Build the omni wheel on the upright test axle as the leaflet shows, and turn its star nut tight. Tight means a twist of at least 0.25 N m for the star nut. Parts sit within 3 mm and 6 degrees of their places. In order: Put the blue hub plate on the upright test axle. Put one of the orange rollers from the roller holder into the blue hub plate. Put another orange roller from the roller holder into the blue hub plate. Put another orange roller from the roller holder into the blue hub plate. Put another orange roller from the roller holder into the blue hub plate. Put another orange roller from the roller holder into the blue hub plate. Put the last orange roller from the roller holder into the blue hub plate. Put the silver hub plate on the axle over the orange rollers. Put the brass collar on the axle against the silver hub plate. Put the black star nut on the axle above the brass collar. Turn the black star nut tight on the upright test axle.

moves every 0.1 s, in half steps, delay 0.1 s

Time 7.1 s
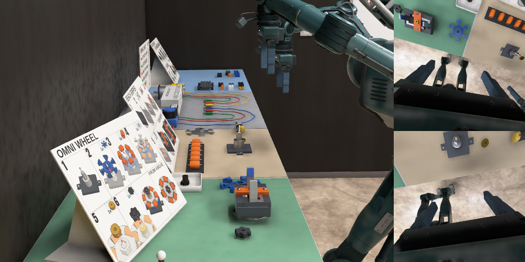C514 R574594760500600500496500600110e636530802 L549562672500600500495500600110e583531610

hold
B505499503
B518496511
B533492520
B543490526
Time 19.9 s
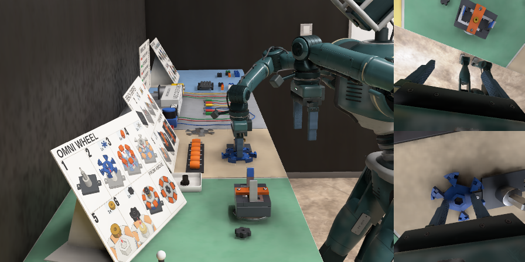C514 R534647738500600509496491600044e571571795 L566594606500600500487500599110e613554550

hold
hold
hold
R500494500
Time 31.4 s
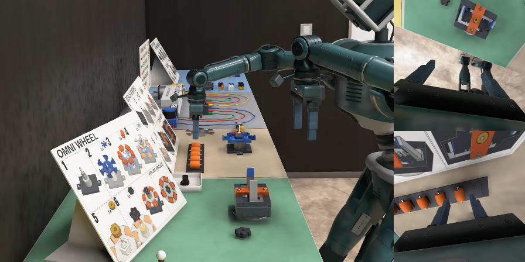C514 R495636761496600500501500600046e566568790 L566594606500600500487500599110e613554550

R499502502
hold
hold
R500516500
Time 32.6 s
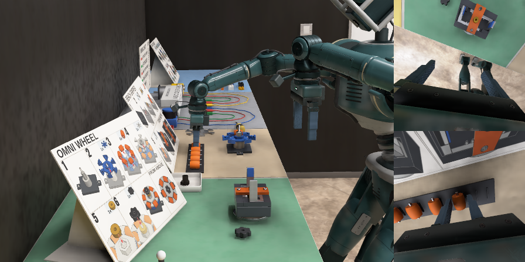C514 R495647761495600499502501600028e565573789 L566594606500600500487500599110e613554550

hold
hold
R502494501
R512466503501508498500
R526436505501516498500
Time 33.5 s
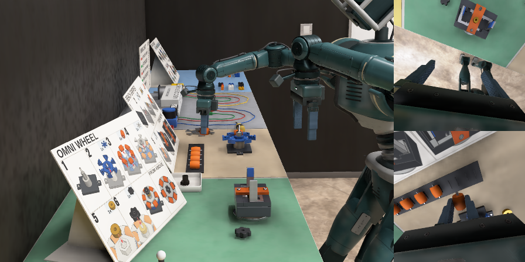C514 R509628764496600501529501596026e579565801 L566594606500600500487500599110e613554550

R623450520497572495500
R629474521498576493500
R627506521498572493500
R609534518500562494500
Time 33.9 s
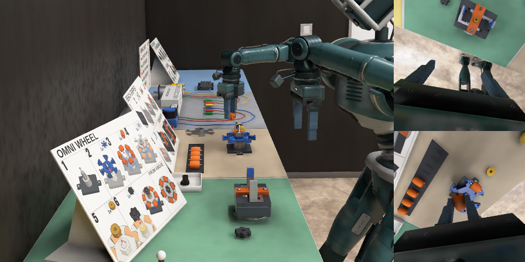C514 R534619768498600500572501570026e600566811 L566594606500600500487500599110e613554550

R571564513499542496500
R531576506
R508552502501504498500
R502520501
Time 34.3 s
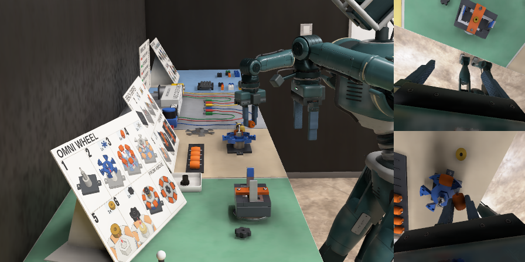C514 R546632771501600500587499550026e608568813 L566594606500600500487500599110e613554550

hold
hold
R500506500499502502500
R500512500
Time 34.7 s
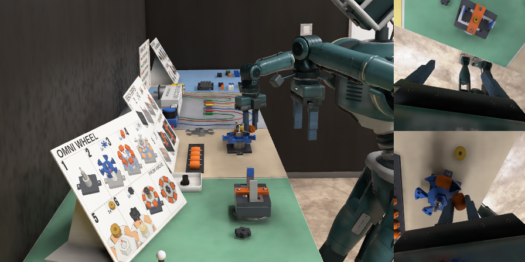C514 R547633771501600500587499550026e608569813 L566594606500600500487500599110e613554550

R499514504
R497510505
R497508503
R500508500
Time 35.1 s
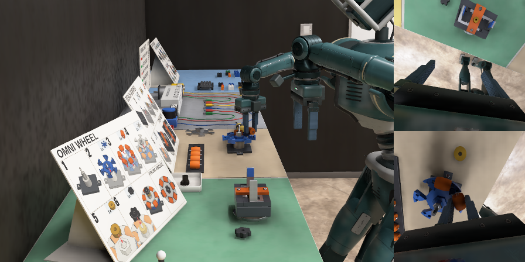C514 R546636771500600500587500549026e608569813 L566594606500600500487500599110e613554550

R502514499
R502520499
R500516500
R500508500
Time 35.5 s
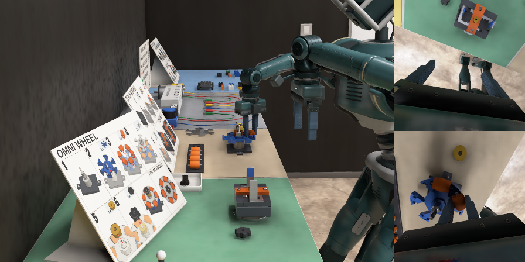C514 R546639771500600500587500549026e607569813 L566594606500600500487500599110e613554550

hold
hold
R502502501500500500514
R502502501500500500512
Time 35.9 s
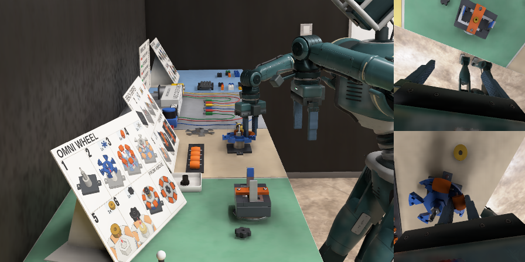C514 R546639771500600500587500549026e607569813 L566594606500600500487500599110e613554550

hold
hold
R498482499
R496448499
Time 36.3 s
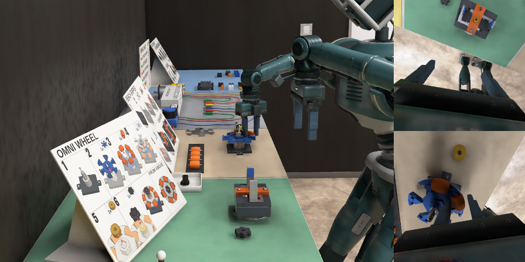C514 R547639771500600500587500549038e608569813 L566594606500600500487500599110e613554550

R482422491500490500500
R456414478500474500500
R420434465499454502508
R393470451499438502500e392476463 Le500502500
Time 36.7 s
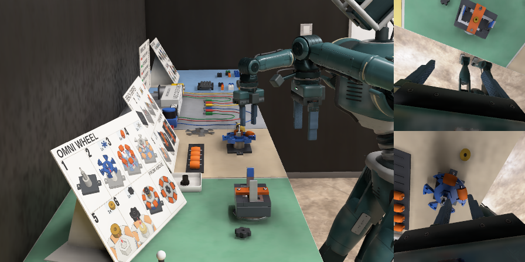C514 R541624768499600500581501559038e600567811 L566594606500600500487500599110e613554550

R380504446501430502500e379478448
R374522444503428505500e386482439
R380540446503430505500
R379550448503430505500
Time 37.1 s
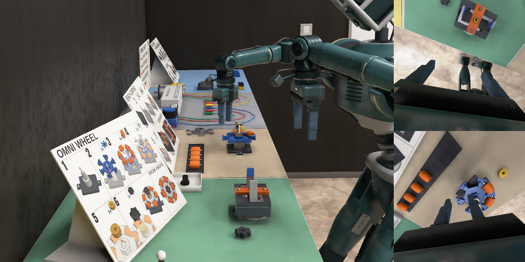C514 R516624757498600500543501590043e576564799 L566594606500600500487500599110e613554550

R394556454503438505500
R420556465503452505500
R450544479501468504500
R477524492
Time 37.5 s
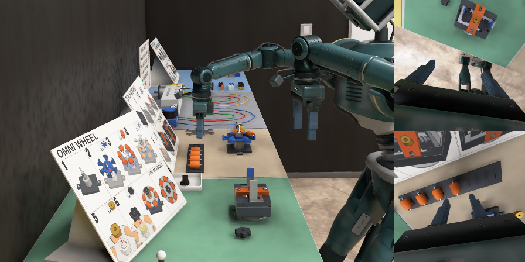C514 R497635748496600500504500600046e562568785 L565594606500600500487500599110e613554550

hold
hold
hold
hold
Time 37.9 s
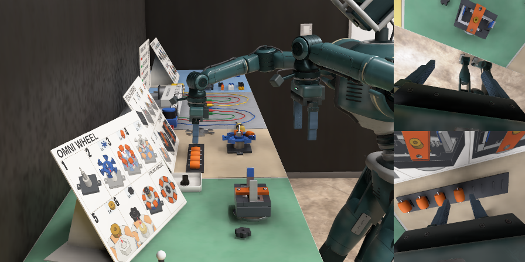C514 R495637748495600500501500600046e562569785 L566594606500600500487500599110e613554550

R500518500500502500500
R500532500500504500500
R500536500
R500530500
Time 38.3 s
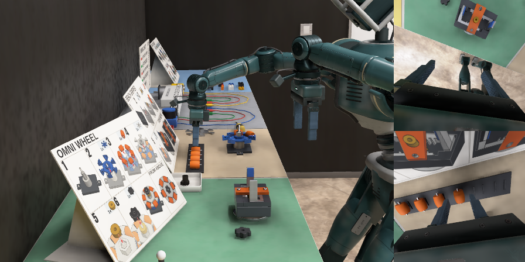C514 R495641748495600500502501600046e562571785 L566594606500600500487500599110e613554550

R502528501
R500526500502500501472
R500516500
hold
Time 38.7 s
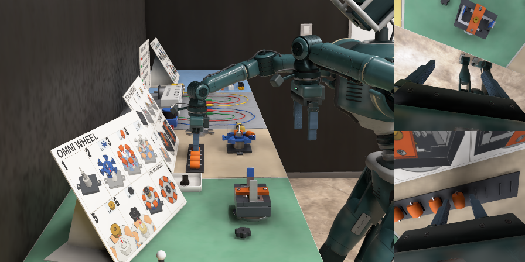C514 R495646748495600500502500600041e561573784 L566594606500600500487500599110e613554550

R500500500
hold
hold
R501494502500498500500
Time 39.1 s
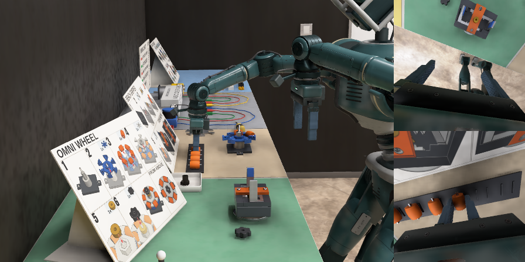C514 R495647748495600500503500600026e561573784 L566594606500600500487500599110e613554550

R510468509501488498500e509478513
R524438519501474498500
R547422535501452498500
R567428553501436496500
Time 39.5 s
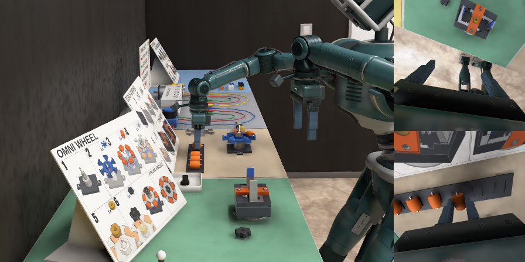C514 R498638750495600500490499599026e566568790 L565594606500600500487500599110e613554550

R575442561502426494500
R575456559503422495500
R576476557503422495500
R573494559502424494500
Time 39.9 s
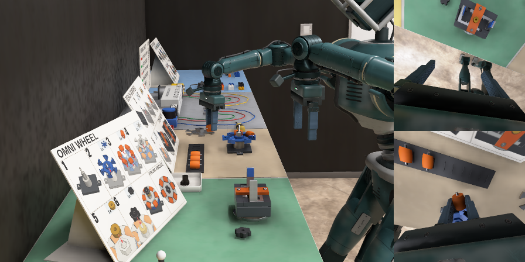C514 R514627762497600500441498580026e581566802 L566594606500600500487500599110e613554550

R560524549502438494500
R541544533501458496500
R521536516501478498500
R507514506
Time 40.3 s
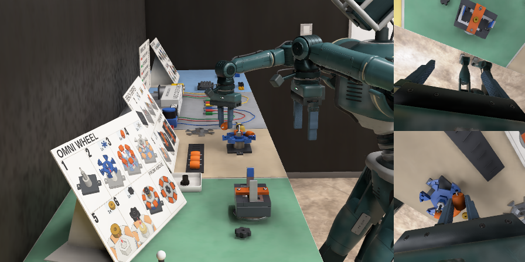C514 R525632771501600500414500552026e590568807 L566594606500600500487500599110e613554550

hold
hold
R500506500500500500500
R499512502
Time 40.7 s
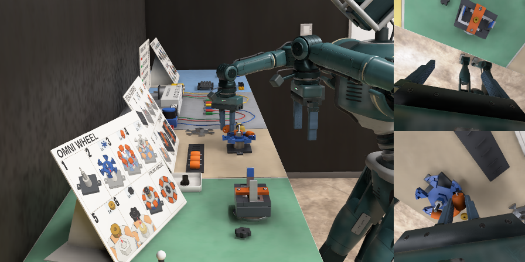C514 R525633771500600500414500550026e590568807 L566594606500600500487500599110e613554550

R498514499e496496499
R497512497
R497508497
R500508500
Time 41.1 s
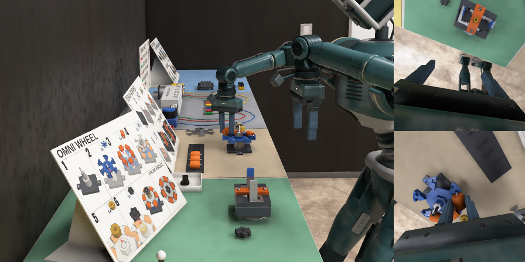C514 R524636771501600500414500550026e589568807 L566594606500600500487500599110e613553550

R500514500
R502520501
R502516501
hold
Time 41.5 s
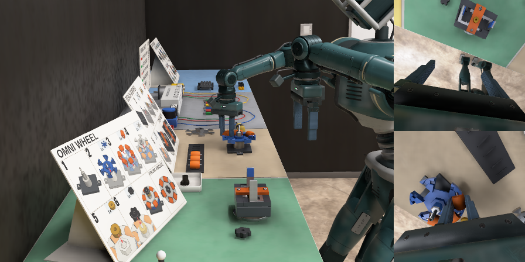C514 R525639771500600500414500550026e589568807 L566594606500600500487500599110e613553550

hold
R499502502500500500514
R499502502500500500511
R502502501
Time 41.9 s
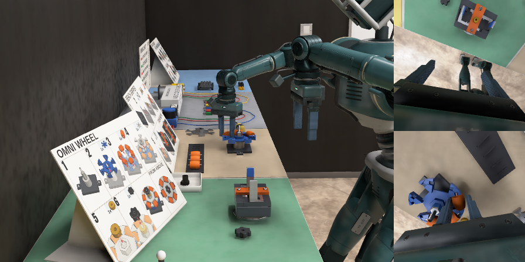C514 R524639771500600500414500551040e589568807 L565594606500600500487500599110e613553550

hold
R500496500
R500468500
R497434497
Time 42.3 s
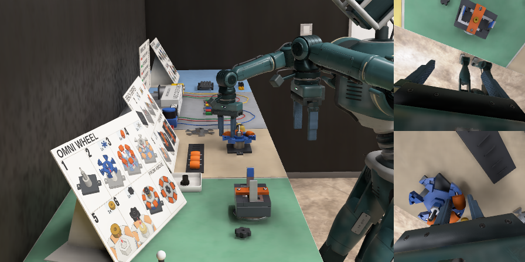C514 R525637771500600500414500551037e590568807 L565594606500600500487500599110e613553550

R488416482499512502500
R472424464499528502509
R452466440499548502500e441482466
R435508419499564502500e418486449
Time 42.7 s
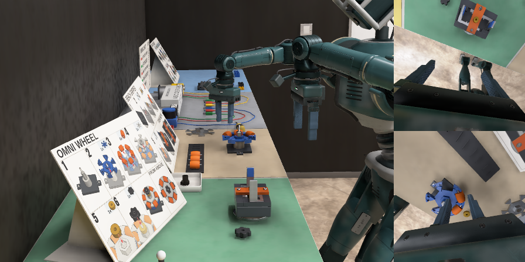C514 R519623764499600500425499566047e584565804 L566594606500600500487500599110e613554550

R427530408499572502500
R427534406499574504500
R427534408498574506500
R430534411497572505500
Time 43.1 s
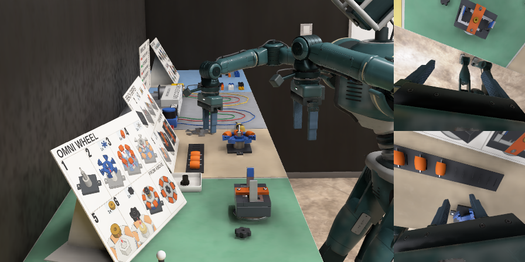C514 R504629746497600501468498595046e566565790 L566594606500600500487500599110e613554550

R441540425497560505500
R458542446497544503500
R477528471499524502500e478508467
R490510491499508502500
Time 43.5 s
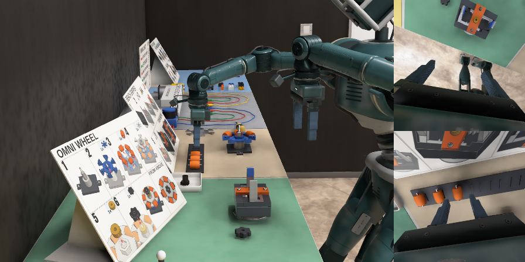C514 R495637733496600500500500600046e557569778 L565594606500600500487500599110e613554550

hold
hold
hold
hold
R501516502500502500500
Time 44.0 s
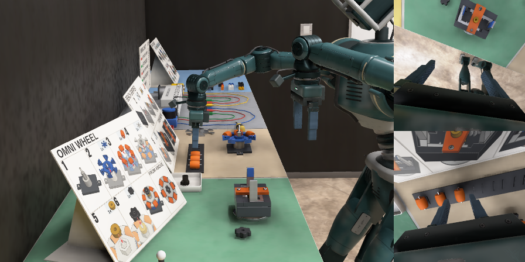C514 R495637733495600500501500600046e557568778 L566594606500600500487500599110e613554550

R501532502500504500500
R501538502
R500530500
R500528500
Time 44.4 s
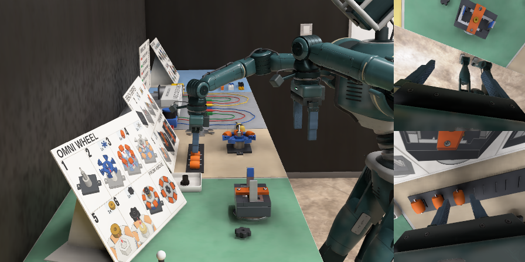C514 R495642734495600500502500600046e557571778 L566594606500600500487500599110e613554550

R500526500500500500472
R500516500
R500506500
hold
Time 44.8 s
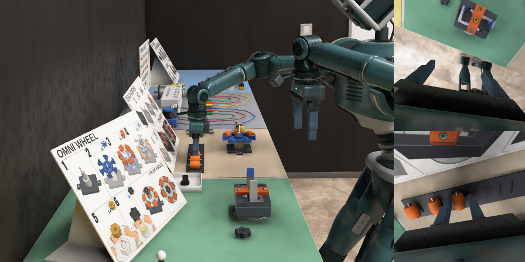C514 R495647734495600500502500600030e556573777 L566594606500600500487500599110e613554550

hold
hold
R503496503
R514470508500492500500
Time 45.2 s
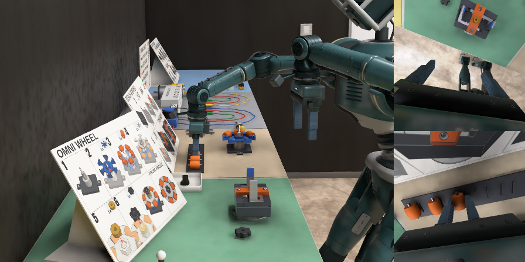C514 R495646734495600500502500600026e557573777 L566594606500600500487500599110e613554550

R533442517501480498500
R564428531501460498500e544460561 Le500500500
R594430545503444497500
R610434554503436495500
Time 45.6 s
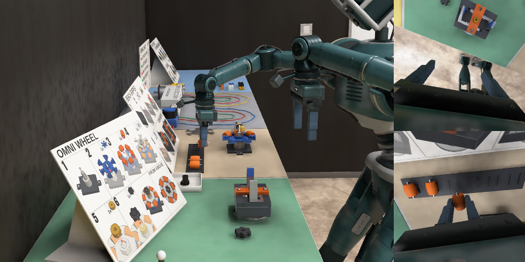C514 R507634740495600500477499597026e565566789 L565594606500600500487500599110e613554550

R614436555502432494500
R618442556502430494500
R620454556502430494500
R612486554502434494500
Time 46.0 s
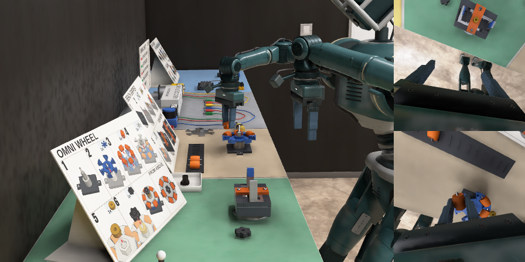C514 R531622751498600500434498575026e585564805 L566594606500600500487500599110e613554550

R603520550502438494500
R569556535501458496500
R537572518501478498500
R513552505501492498500
